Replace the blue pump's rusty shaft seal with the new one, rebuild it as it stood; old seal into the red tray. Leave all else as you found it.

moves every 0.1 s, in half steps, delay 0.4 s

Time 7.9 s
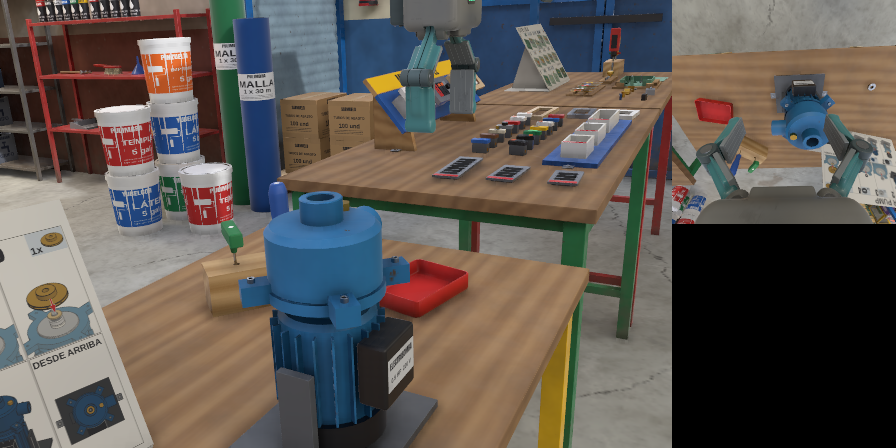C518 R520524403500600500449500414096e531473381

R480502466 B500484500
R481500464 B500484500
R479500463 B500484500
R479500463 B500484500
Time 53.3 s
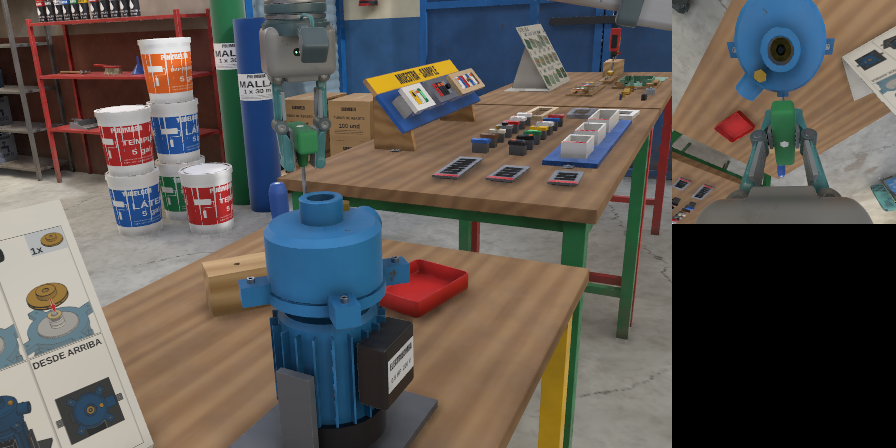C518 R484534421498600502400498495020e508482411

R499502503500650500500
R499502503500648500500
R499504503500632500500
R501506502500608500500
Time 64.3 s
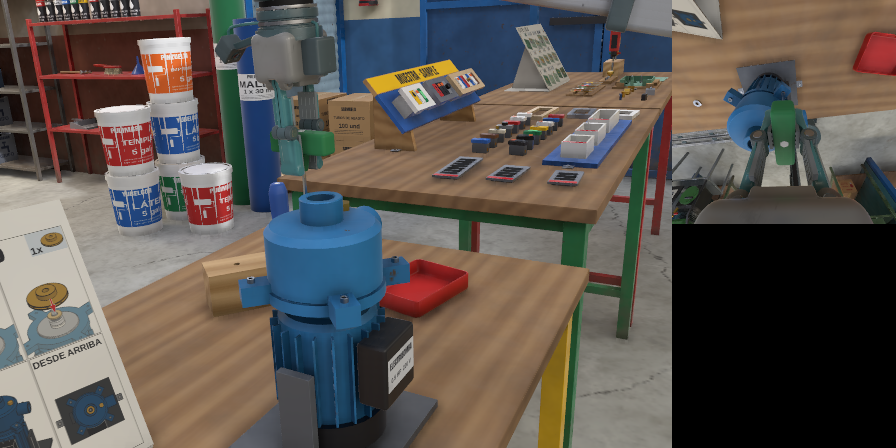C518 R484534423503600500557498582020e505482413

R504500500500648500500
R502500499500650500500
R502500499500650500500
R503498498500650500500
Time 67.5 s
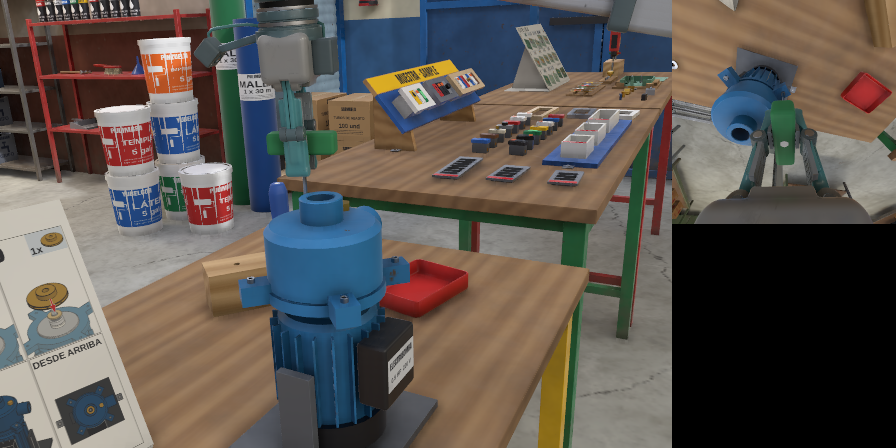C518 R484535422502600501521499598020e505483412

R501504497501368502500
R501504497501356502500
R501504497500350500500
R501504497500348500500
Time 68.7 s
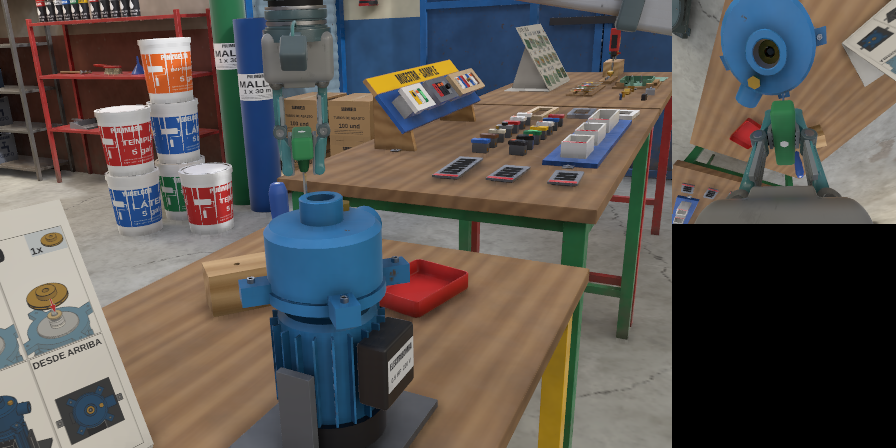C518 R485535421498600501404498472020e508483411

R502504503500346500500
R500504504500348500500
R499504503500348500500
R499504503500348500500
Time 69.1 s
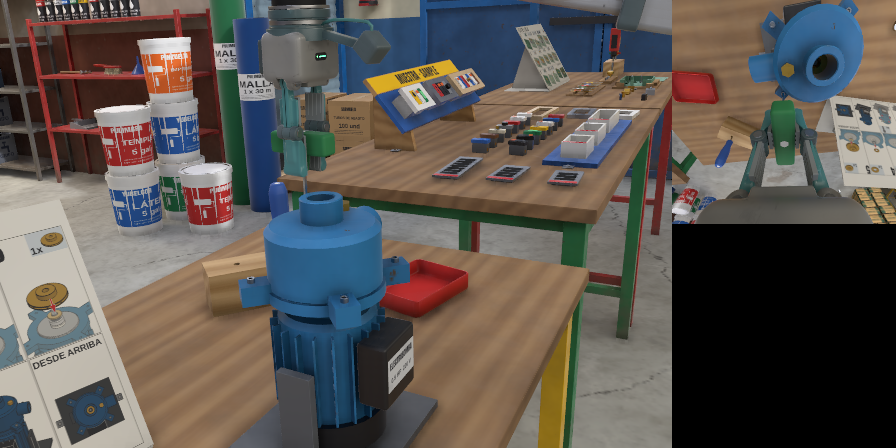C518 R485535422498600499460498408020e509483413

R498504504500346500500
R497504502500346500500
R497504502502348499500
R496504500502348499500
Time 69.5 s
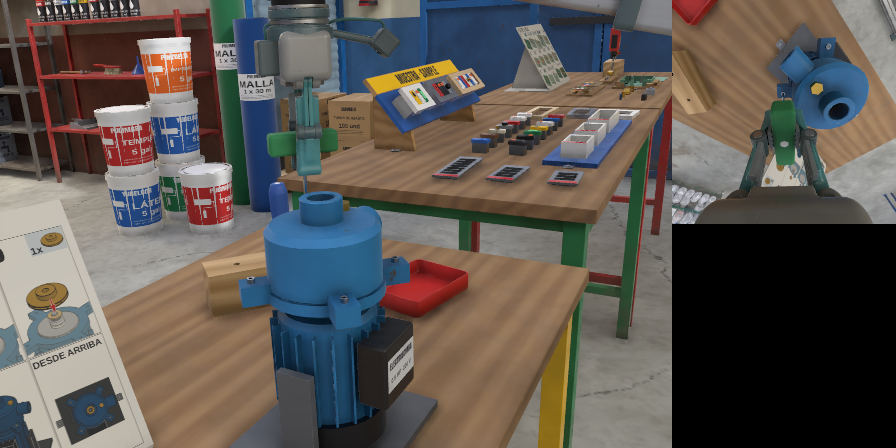C518 R485535422499600497546498411020e508483414

R496504500500348500500
R497504499500346500500
R497504499500348500500
R497504499500362500500
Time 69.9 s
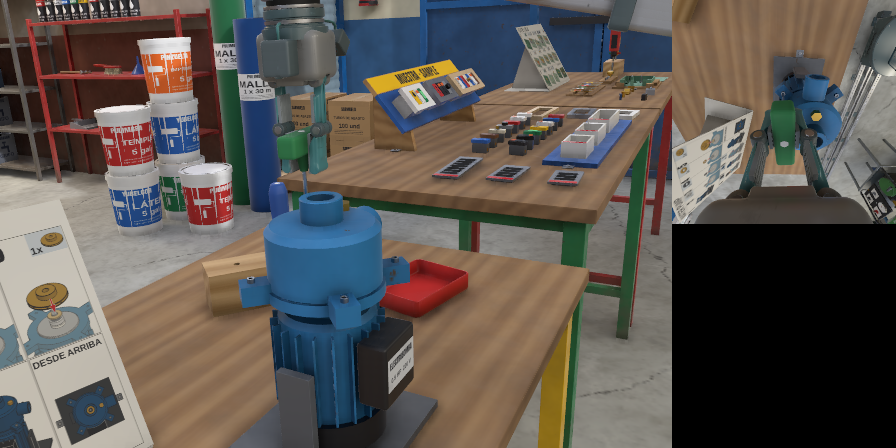C518 R485535423501600498598498479020e506483414

R497504499500382500500
R498494501500420500500
R500486500500464500500
R501484502500522500500
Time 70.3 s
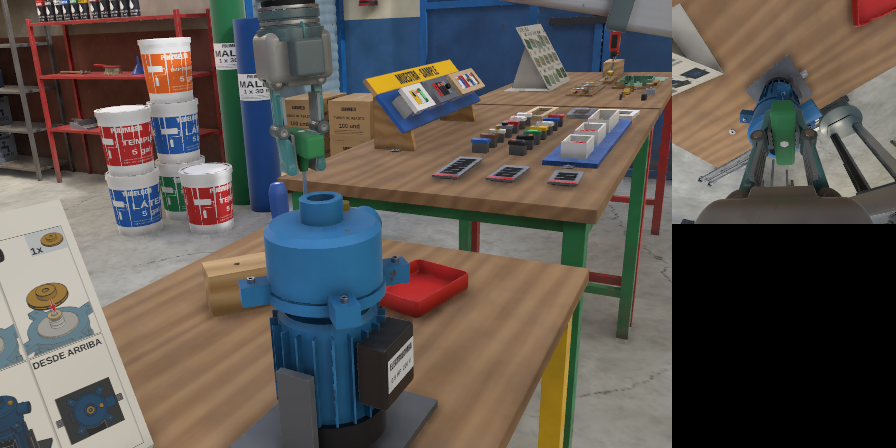C518 R484535422503600500580498560020e505483413

R501488502501574502500
R503496501500614500500
R503500501500634500500
R503500501500644500500
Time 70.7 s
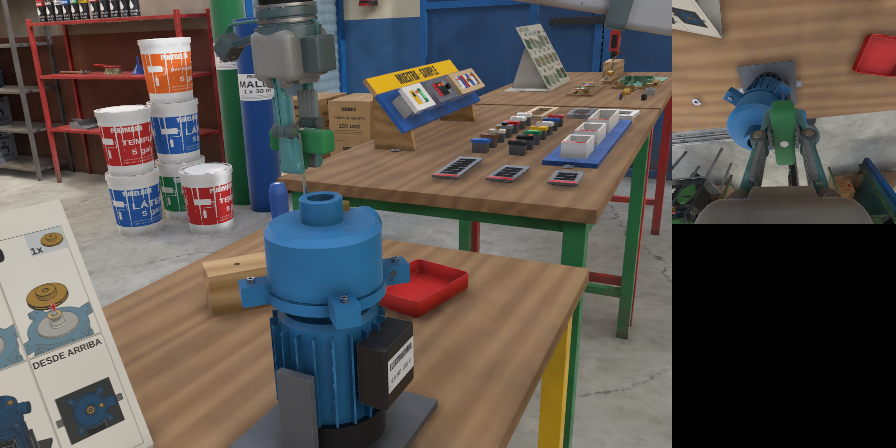C518 R484534423503600500560498580020e505482413

R503498501500648500500
R503498498500650500500
R503500498500650500500
R503500498500650500500
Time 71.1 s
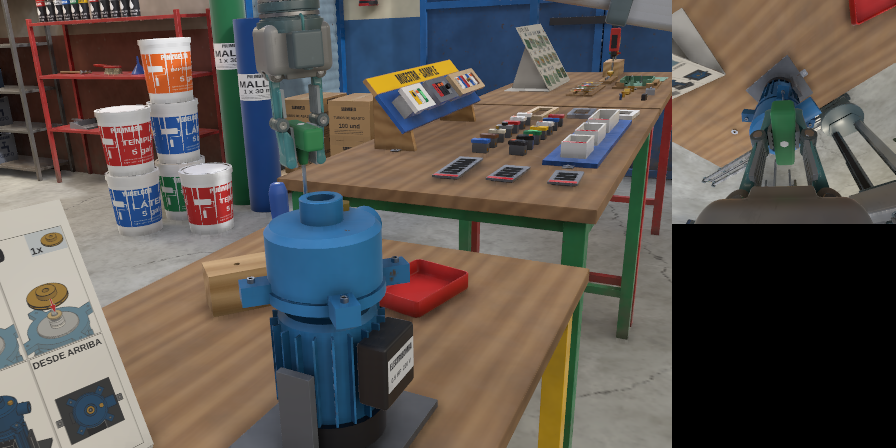C518 R484533423502600499598498521020e506481414

R502500499500650500500
R501500497500650500500
R500500496500650500500
R500500496500652500500
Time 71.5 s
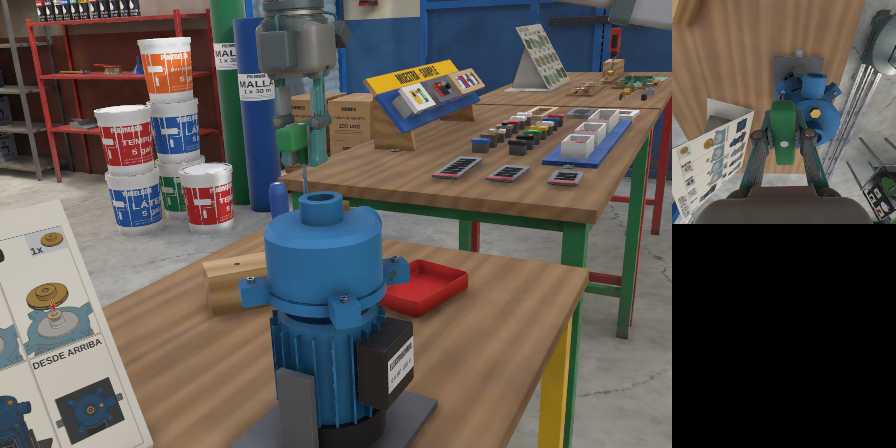C518 R485533423500600498578498438020e507481414

R500500496500652500500
R501498497500650500500
R499498498500650500500
R497500499500650500500
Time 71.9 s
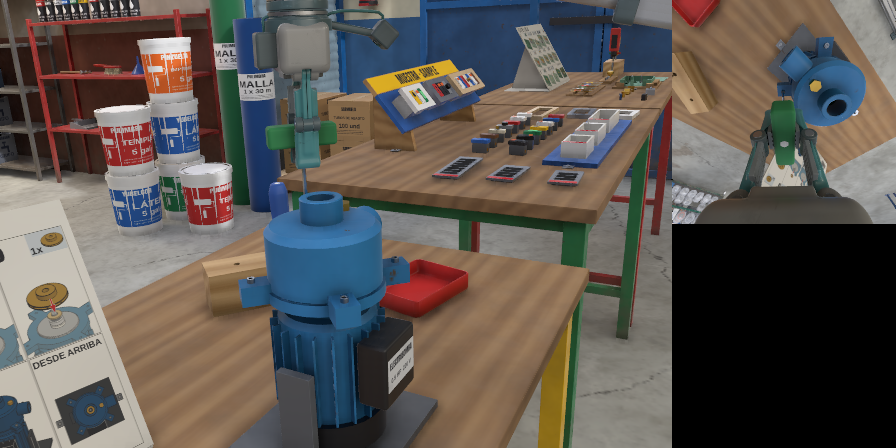C518 R485533422498600498502498400020e509481413

R496500498500650500500
R497500499500650500500
R497500499501650502500
R498500501501652502500
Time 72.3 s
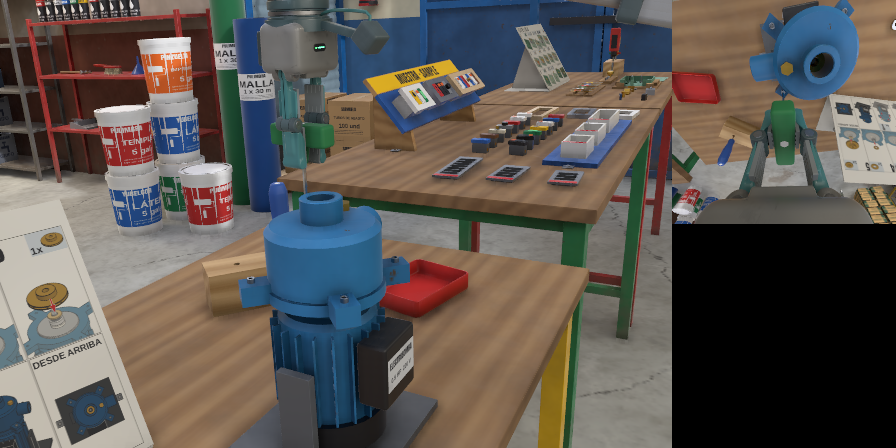C518 R485533422498600500424499435020e509481412

R497500502500652500500
R497500502500652500500
R497500502500650500500
R498502501500650500500
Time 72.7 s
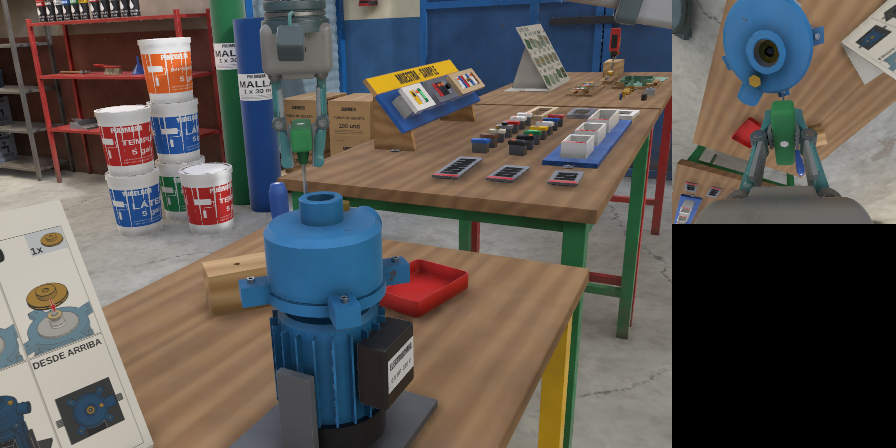C518 R484533421499600502402498518020e508481411

R499502503500646500500
R499504503500630500500
R499504503500608500500
R501510502500570500500
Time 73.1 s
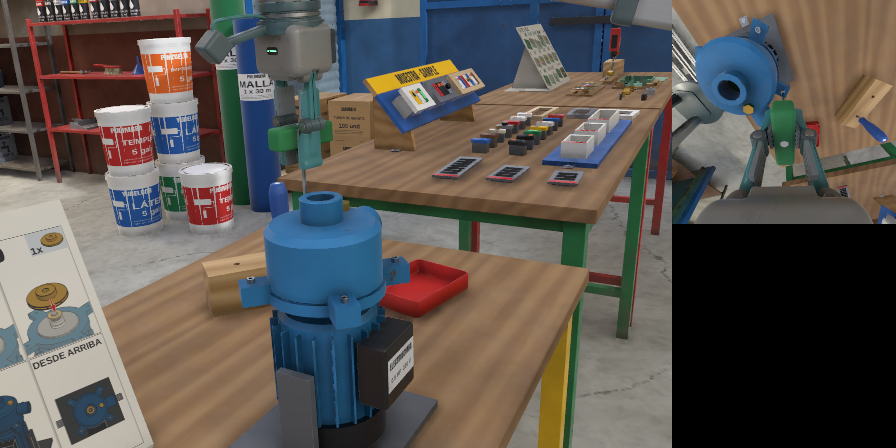C518 R484533422501600502451498587020e506482411

R501512502
R500512500
hold
hold
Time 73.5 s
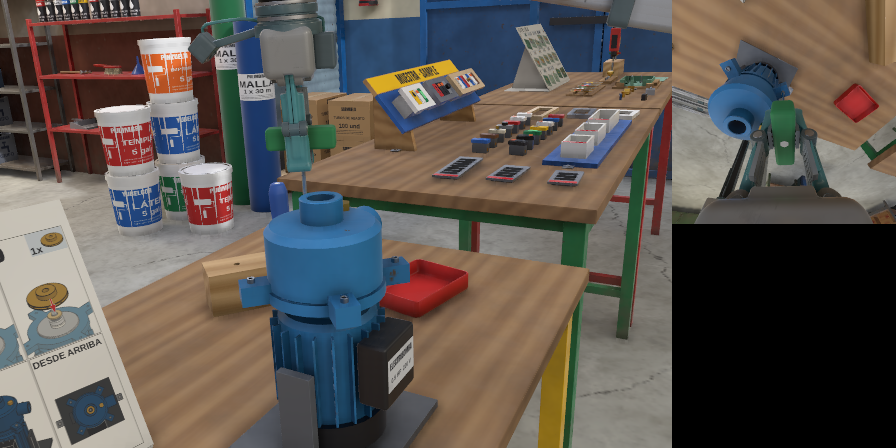C518 R484534422502600501515498599020e505482412

hold
R500504500500466500500
R499504498500428500500
R499504498501390502500
R501504497501368502500
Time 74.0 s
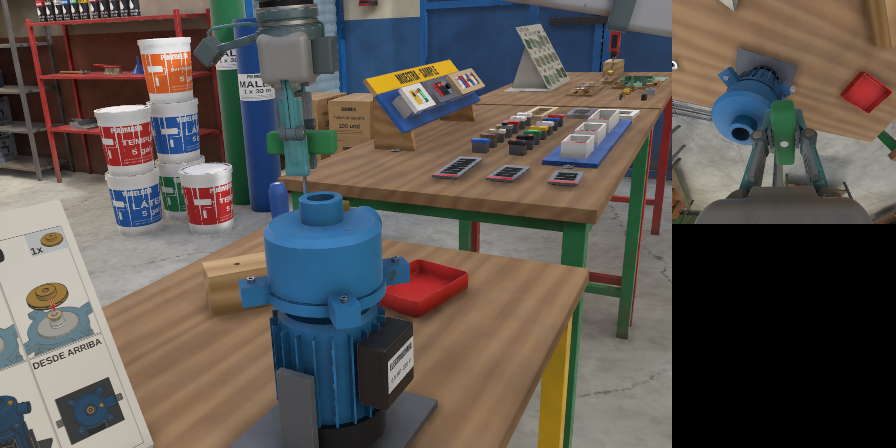C518 R484535422503600501521498598020e505483412

R501504497500354500500
R501504497500350500500
R501504497500348500500
R502504499500348500500
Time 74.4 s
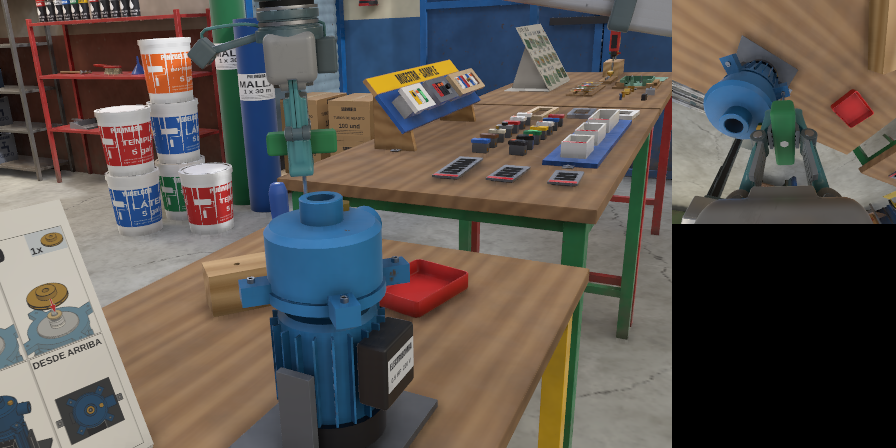C518 R484535422502600502479498598020e506483411

R502504499500346500500
R502504499500346500500
R503504501500348500500
R503504501500348500500
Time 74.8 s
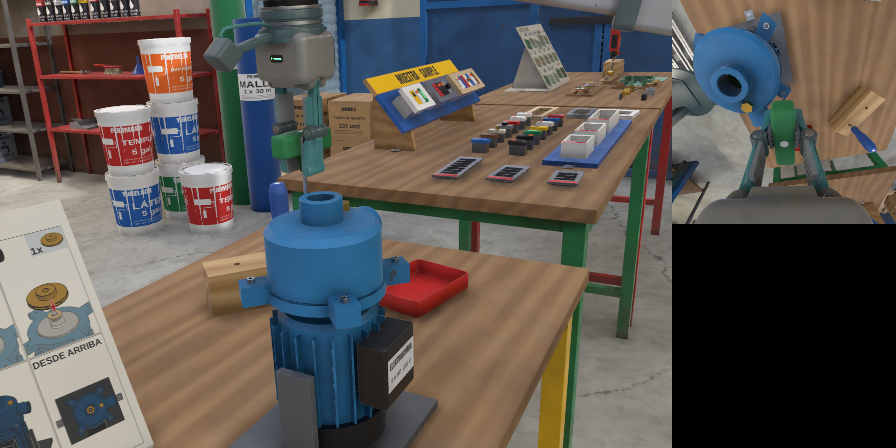C518 R484535421499600503412498548020e508483411

R503504501500348500500
R501504502500346500500
R501504502500346500500
R502504503500346500500
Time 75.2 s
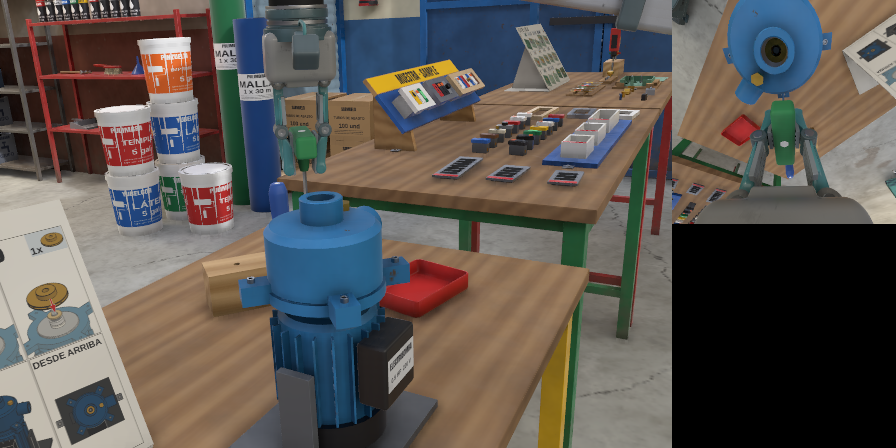C518 R485535421498600501407498462020e509483412

R500504504500348500500
R499504503500348500500
R499504503500348500500
R498504504502346499500
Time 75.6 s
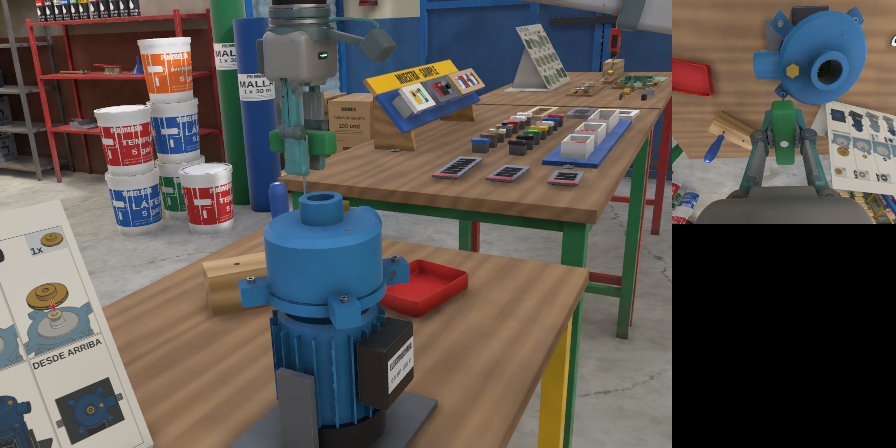C518 R485535422497600499471498404020e509483413

R497504502502346499500
R497504502502346499500
R497504502500348500500
R497504502500348500500
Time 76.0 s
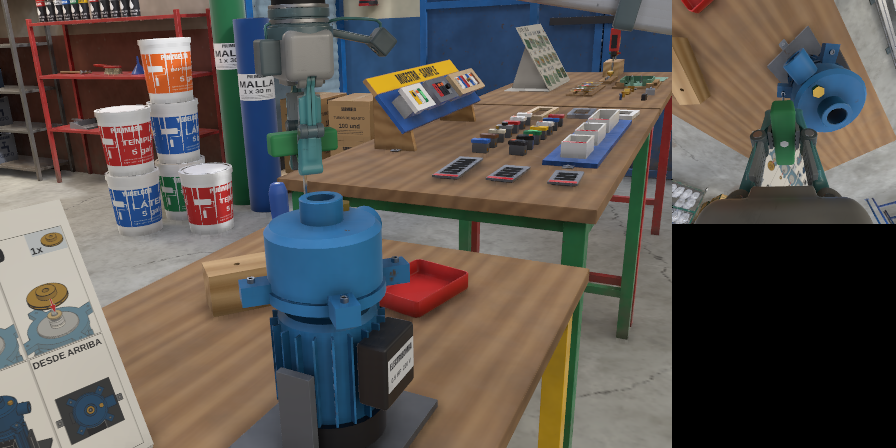C518 R485535422499600497555498417020e508483414

R496504500500348500500
R497504499502350499500
R497504499500362500500
R497502499500380500500
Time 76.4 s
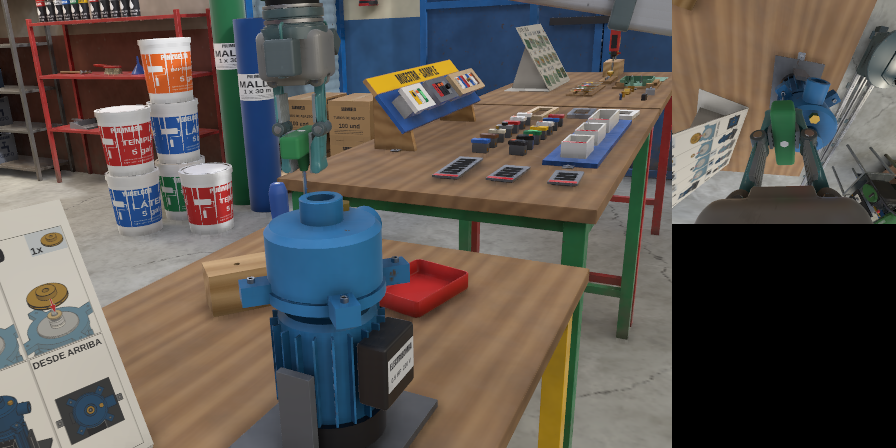C518 R485535423501600498599498490020e506483415

R498494501500420500500
R500486500500464500500
R500484500501518502500
R501486502501564502500
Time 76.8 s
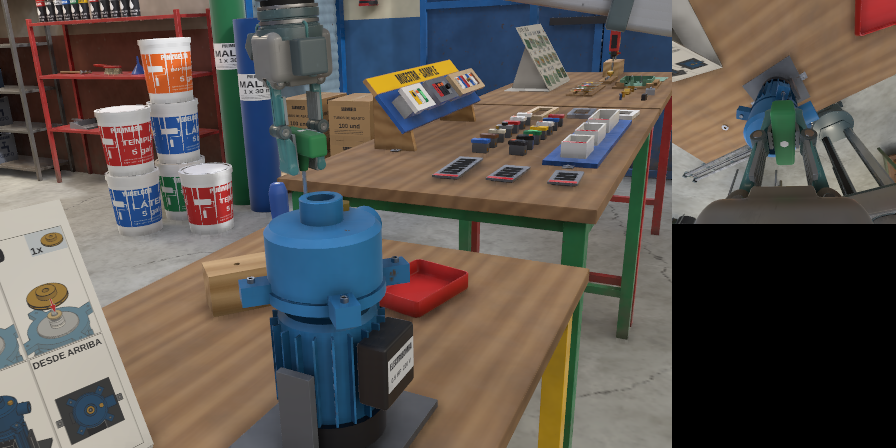C518 R484535422503600500574498567020e505483413

R503492501500604500500
R503496501500630500500
R503496501500644500500
R504496500500648500500
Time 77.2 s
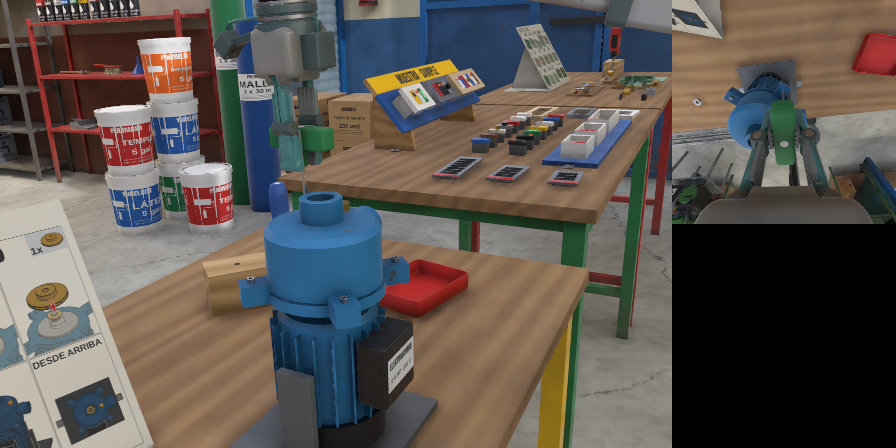C518 R484533422503600500563498578020e505481413

R504496500500650500500
R504496500500650500500
R502496499500650500500
R501496497500650500500
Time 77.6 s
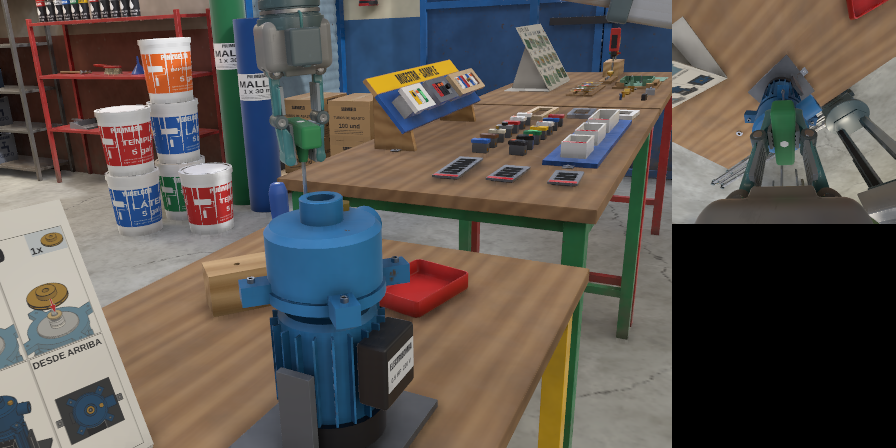C518 R484532423502600499599498514020e506481414

R501498497500650500500
R501498495498650501500
R500496496498650501500
R500496496500650500500
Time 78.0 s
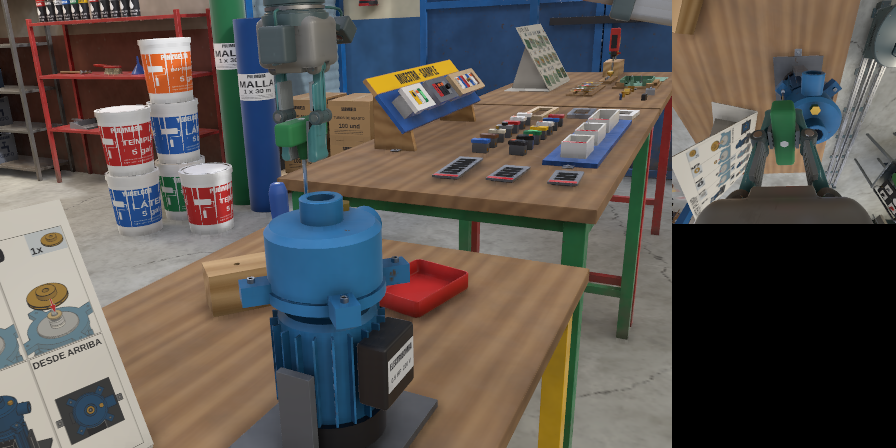C518 R485532423500600498574499433020e508480414

R499496498500650500500
R499496498500652500500
R499496498500652500500
R496496498500650500500
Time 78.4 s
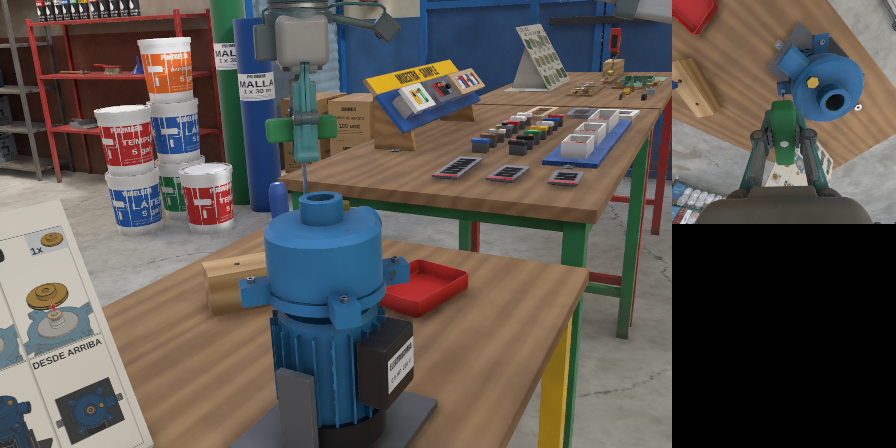C518 R485531422498600498495498400020e509480413

R496496498500650500500
R496496500500650500500
R498496501500650500500
R497496502500650500500
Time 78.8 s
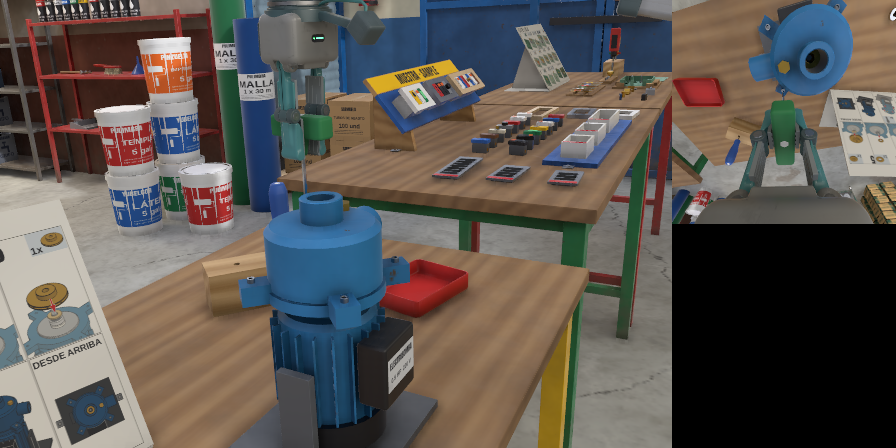C518 R485530421498600501420498441020e509479412

R498496501500652500500
R497496502501652502500
R499496503501650502500
R499496503500648500500
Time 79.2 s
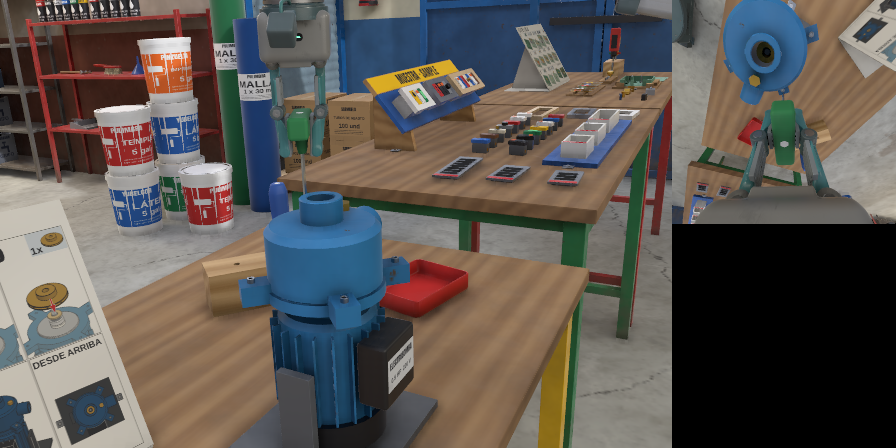C518 R484530421499600502403499524020e507479411

R499496503500636500500
R499496503500616500500
R501498502500576500500
R501498502500540500500
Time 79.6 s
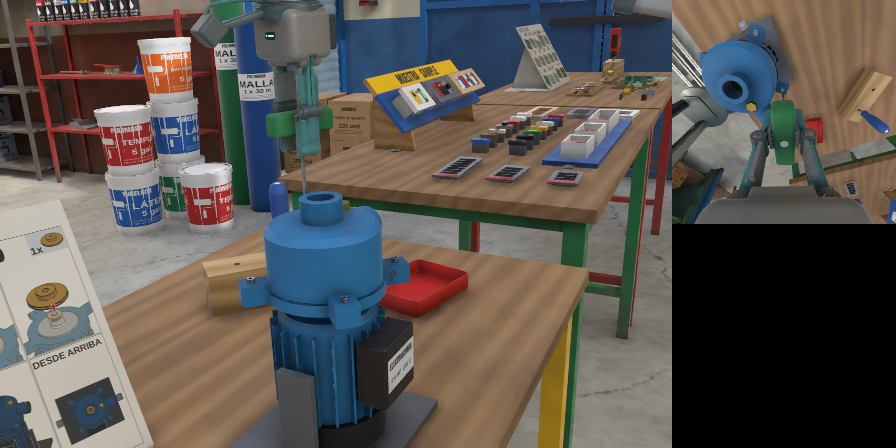C518 R484529422501600503457498590020e506478411

R500500500
hold
hold
hold
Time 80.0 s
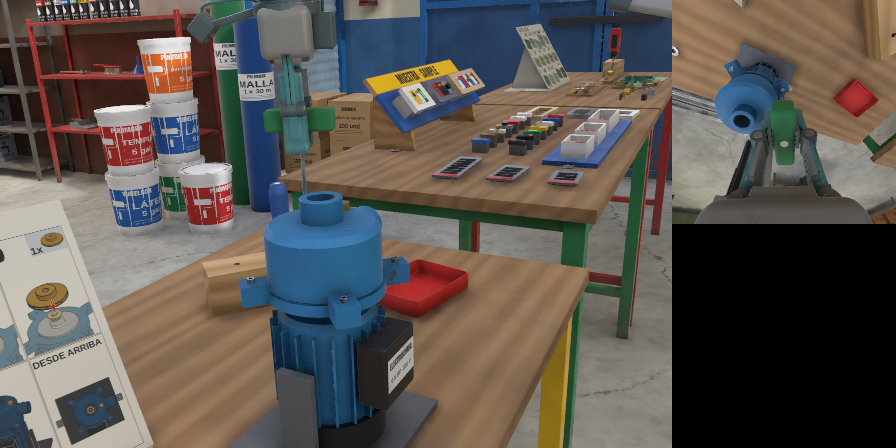C518 R484529422502600501517498599020e505478412

R500506500500476500500
R500512500500450500500
R502516499500426500500
R501518497500416500500
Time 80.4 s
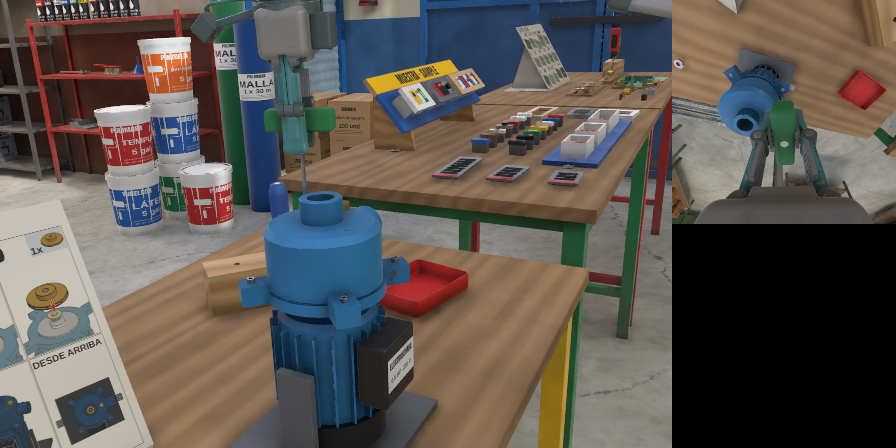C518 R484529422502600501521498598020e505478412

R501518497500418500500
R501518497500428500500
R500514500500450500500
R500510500
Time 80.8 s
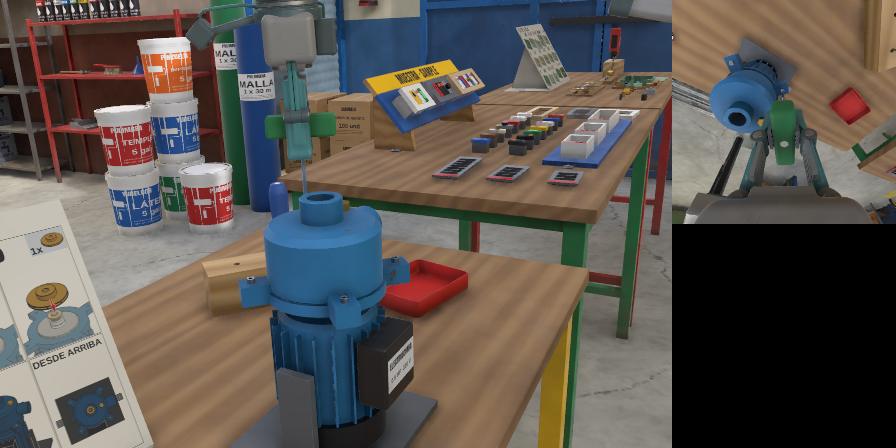C518 R484531422502600502485498599020e506480412

R500508500
R500510500
R500510500
hold
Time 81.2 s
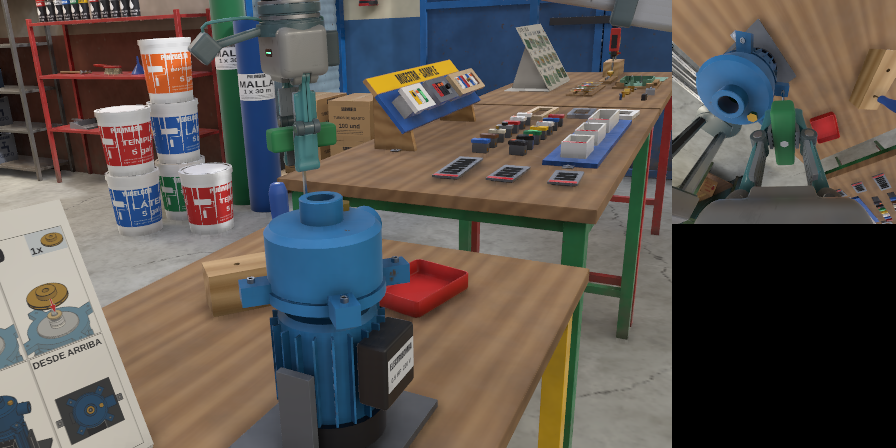C518 R484534422501600503454498589020e506482411

hold
R500508500500468500500
R500510500500434500500
R501510497500396500500
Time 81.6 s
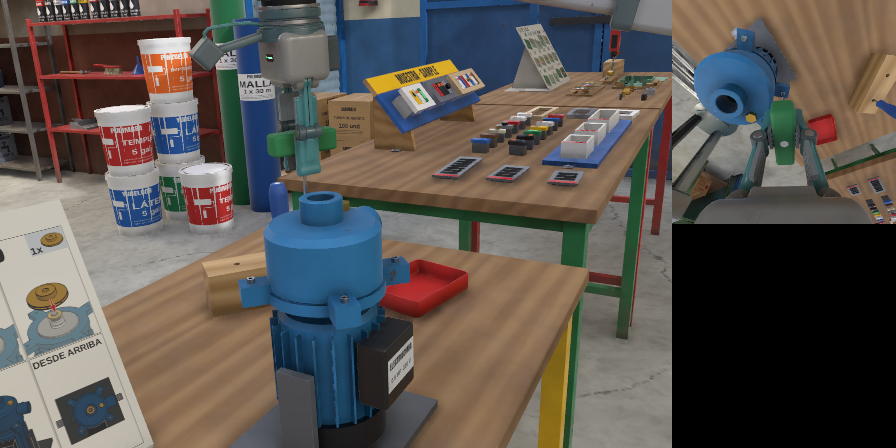C518 R484535422501600503453498588020e506483411

R502510499500376500500
R502510499499362498500
R502510499499358498500
R502510499500356500500
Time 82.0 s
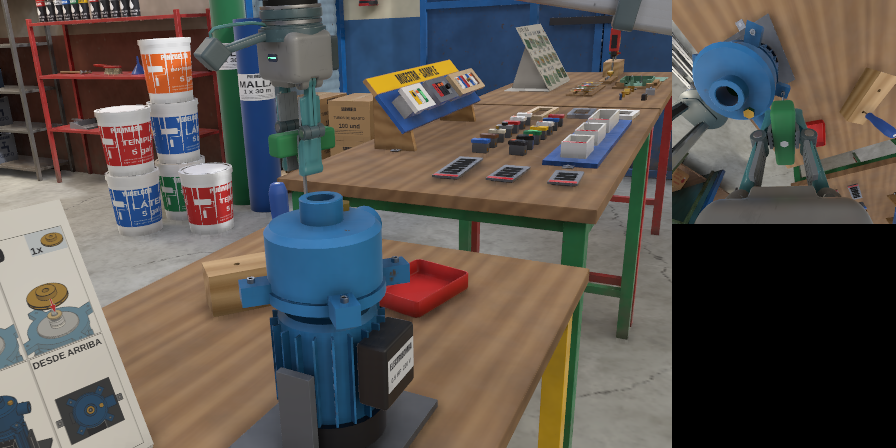C518 R484535422500600503428498569020e507483411

R503510501500356500500
R503510501500356500500
R501510502499356498500
R501510502499356498500
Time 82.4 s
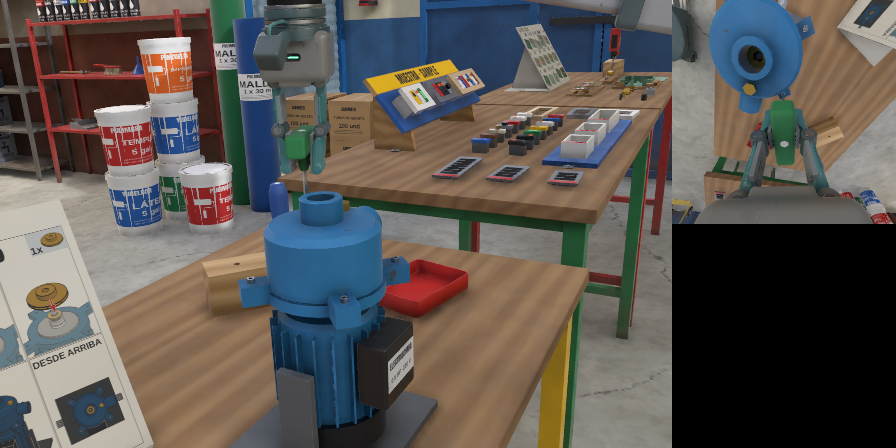C518 R485535421498600502400498496020e508483411

R501510502500356500500
R501510502500356500500
R499510503500356500500
R499510503500356500500
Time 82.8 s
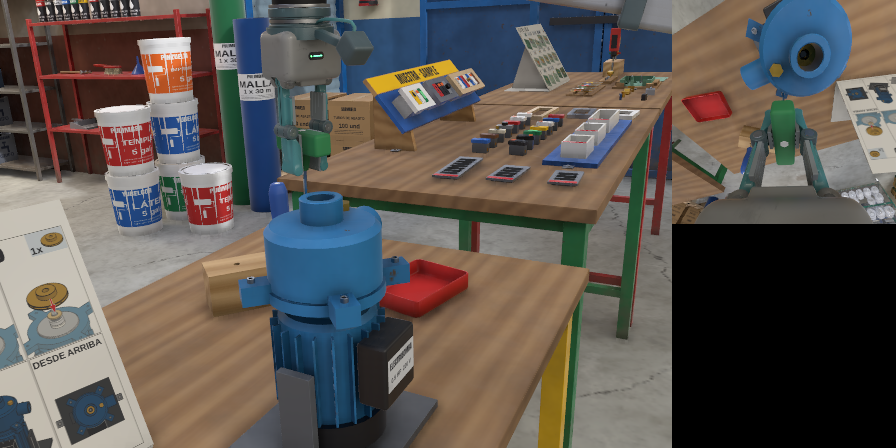C518 R485535422497600500437498423020e509483412

R499510503500356500500
R498510504500356500500
R498510504502356499500
R497510502502356499500
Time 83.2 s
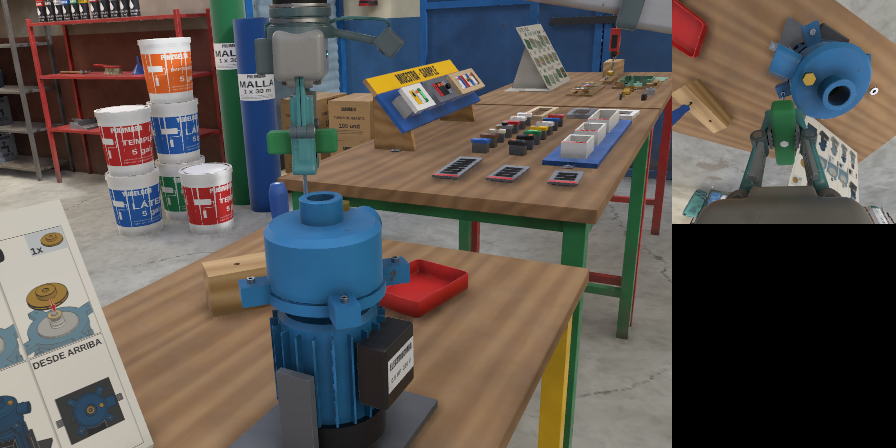C518 R485535422498600498515498401020e509483414

R497510502500356500500
R497510502500356500500
R496510500500356500500
R496510500500356500500
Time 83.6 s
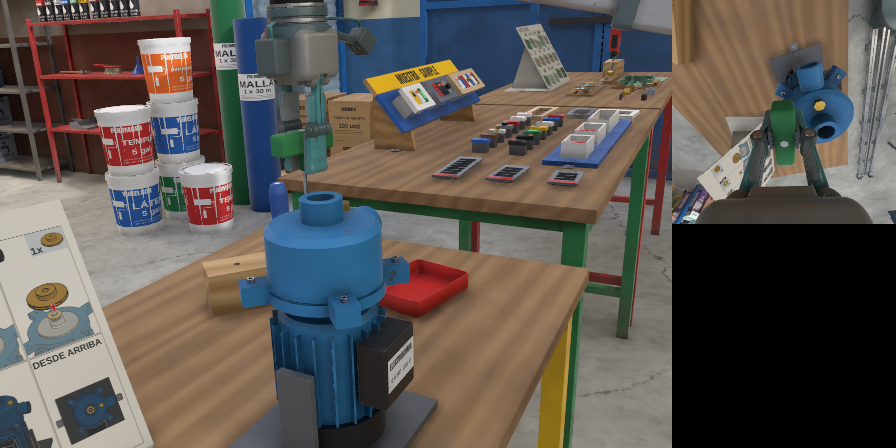C518 R485535422500600497584499446020e507483414

R496510500500358500500
R497510499500370500500
R497508499500388500500
R497502499500426500500
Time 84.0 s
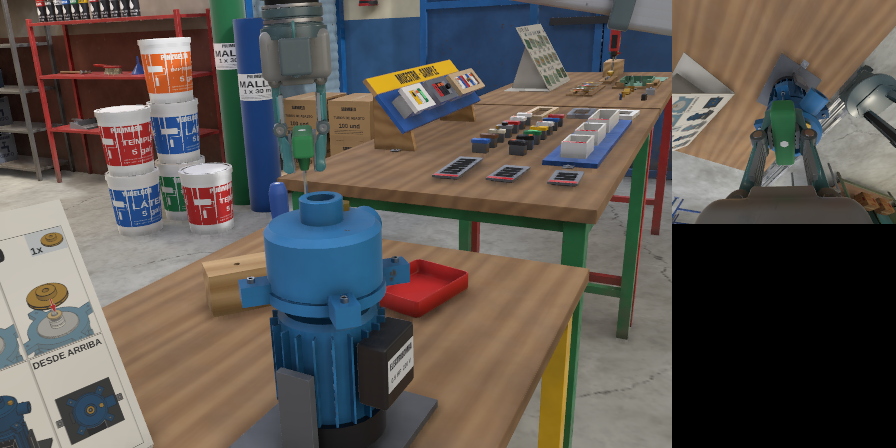C518 R485535423502600498597499526020e506483414

R497492499500460500500
R500486500
R500482500
hold
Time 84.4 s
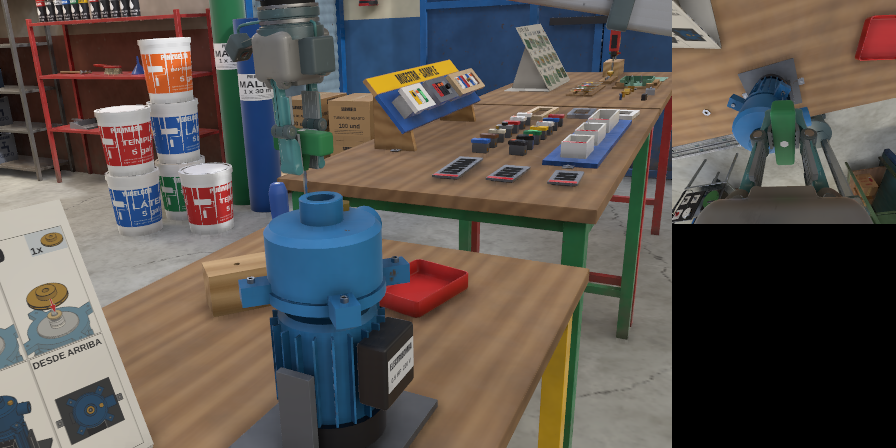C518 R484535422503600500560498580020e505483413

R500494500
R500498500
hold
hold
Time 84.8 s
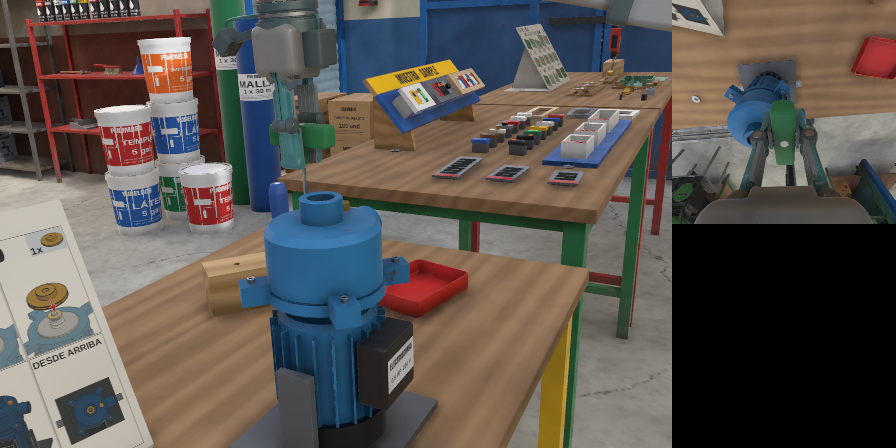C518 R484533422503600500554499584020e505481413

hold
R500494500
R500490500500506500500
R495490499500530500500
R491494496500562500500
R484496493500600500500
R481496491500626500500
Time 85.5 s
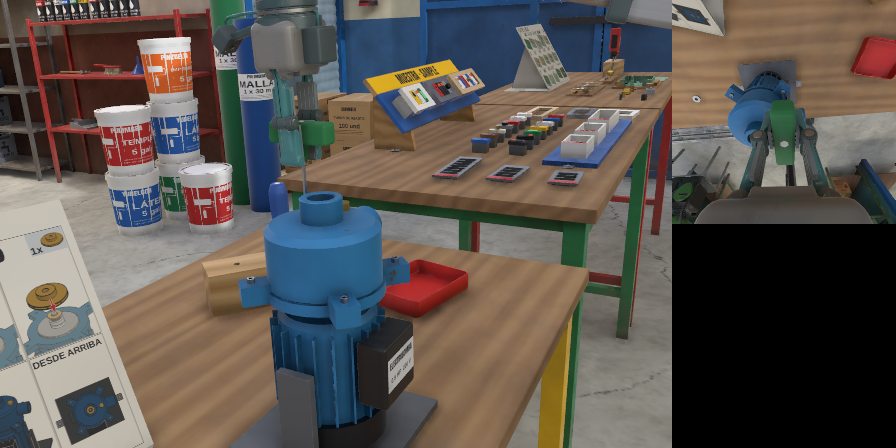C518 R484532422503600500554499584020e505480413

R478496487500640500500
R477496485500646500500
R477496485500648500500
R476494486500650500500
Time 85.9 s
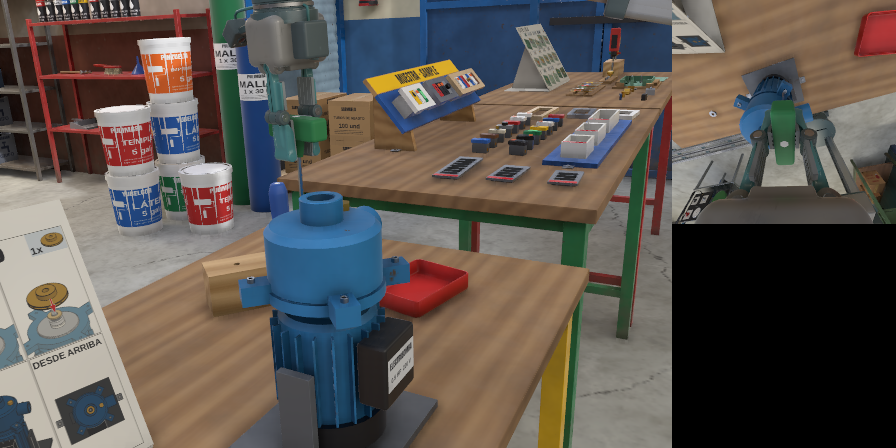C518 R482531422502600499583498556020e503479413

R476494486500650500500
R475494485500650500500
R476496484500650500500
R476496484500650500500
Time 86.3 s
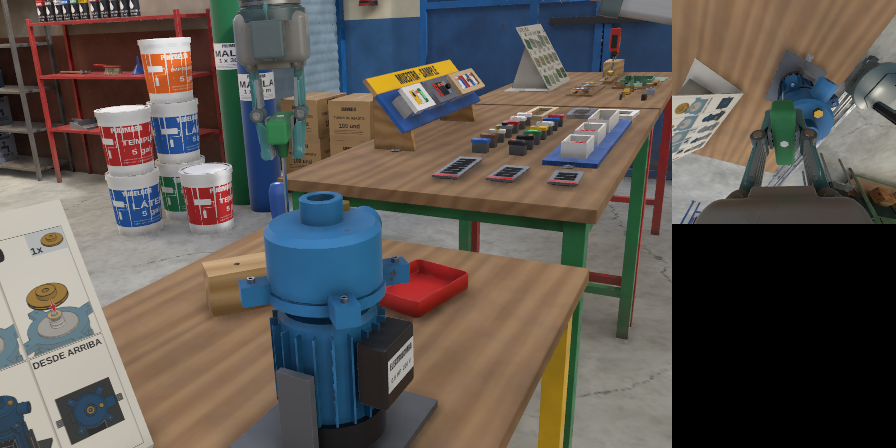C518 R478530419501600498597498475020e500478412

R478496483500650500500
R480496482500650500500
R484498477500650500500
R487498475500650500500
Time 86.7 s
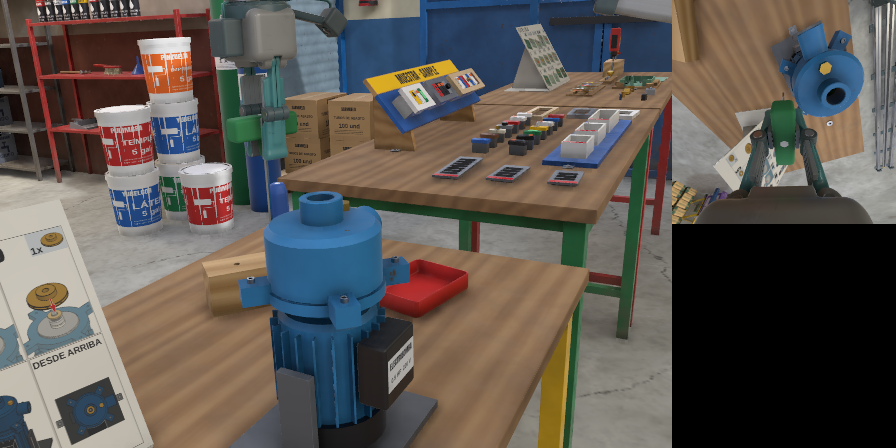C518 R474529417499600498542499409020e497478409

R493500472500650500500
R497500472501650502500
R499502470501650502500
R499502470500650500500
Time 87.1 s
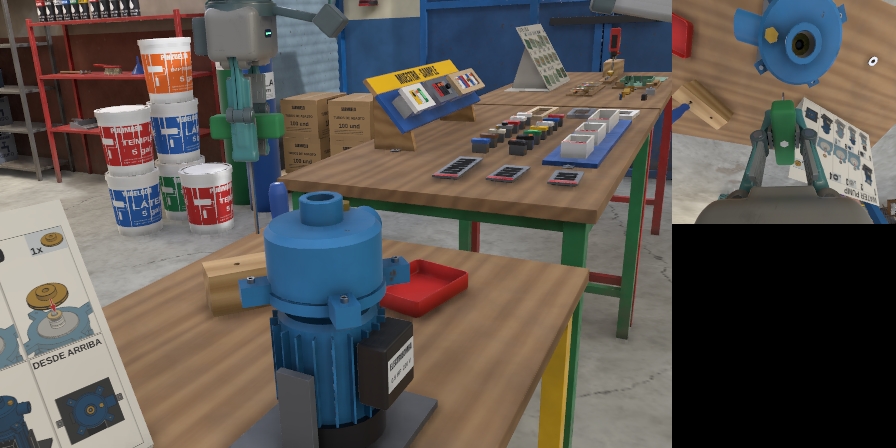C518 R471529413498600500457499410020e495477405

R497502472498650501500
R498502473500650500500
R500500472500650500500
R500500472500650500500
